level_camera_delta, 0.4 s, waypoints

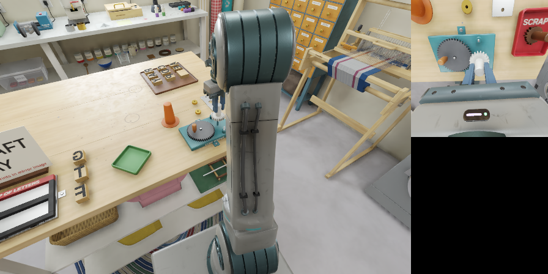R 49 458 586, 0 100 0, 85 0 53, 21. Base. Head -23 47. Camera 568, 0 73 68, 100 0 0

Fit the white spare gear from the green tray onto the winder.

R500504499501499500479 E500499
